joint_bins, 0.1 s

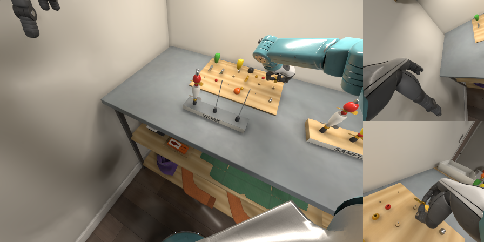R joints 100 52 -115 60 59 -84 145, 560 -607 908, 29 -24 -92, -53 -85 5, 1, tips 18 34 106, 19 56 108, 7 44 70. L joints 119 19 -63 93 70 -114 58, 500 92 1245, 3 14 -99, -100 6 -2, 96, tips 15 12 123, 21 -106 124, 4 -106 125. Torso joints 276. Base. Head -19 50. Camera 153 -25 1326, 60 -21 -77, -33 -95 0

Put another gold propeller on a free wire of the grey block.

134 137 128 151 121 126 128 0 128 128 128 128 128 128 128 128 128 128 128 128 128 128 128 128 255 128 128 128 128 128 128 128 128 128 128 128 128 128 128 128
